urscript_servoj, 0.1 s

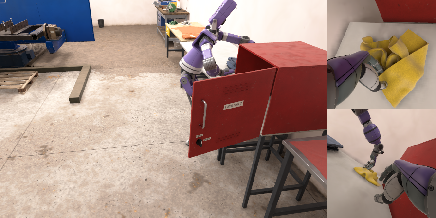R joints 79 69 -125 140 -65 -58 112, 334 -112 907, 55 32 -77, 67 38 64, 41, tips 15 19 124, 21 75 125, 4 75 125, -13 76 122. L joints 103 18 -104 46 92 -62 20, 607 138 852, -46 9 -89, -87 16 46, 16, tips 15 -31 124, 21 -62 125, 4 -61 125, -13 -61 122. Torso joints 460. Base. Camera 455 -2256 1742, -31 81 -50, 93 36 0
servoj([1.3718, 1.2079, -2.1759, 2.4358, -1.1288, -1.0174, 1.9633]) # right
rq_move(146) # right
set_thumb([0.015, 0.019, 0.124]) # right
set_index([0.021, 0.075, 0.125]) # right
set_middle([0.004, 0.075, 0.125]) # right
set_ring([-0.013, 0.076, 0.122]) # right
servoj([1.7896, 0.3057, -1.8238, 0.8103, 1.5970, -1.0819, 0.3476]) # left
rq_move(213) # left
set_thumb([0.015, -0.031, 0.124]) # left
set_index([0.021, -0.062, 0.125]) # left
set_middle([0.004, -0.061, 0.125]) # left
set_ring([-0.013, -0.061, 0.122]) # left
set_torso([0.460])
set_base([0.000, 0.000, 0.0000])

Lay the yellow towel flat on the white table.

servoj([1.3718, 1.2080, -2.1758, 2.4357, -1.1292, -1.0172, 1.9642]) # right
set_thumb([0.015, 0.018, 0.124]) # right
servoj([1.7932, 0.3079, -1.8227, 0.8151, 1.5965, -1.0859, 0.3498]) # left
rq_move(231) # left
set_thumb([0.015, -0.034, 0.124]) # left
set_index([0.021, -0.057, 0.125]) # left
set_middle([0.004, -0.057, 0.125]) # left
set_ring([-0.013, -0.057, 0.122]) # left
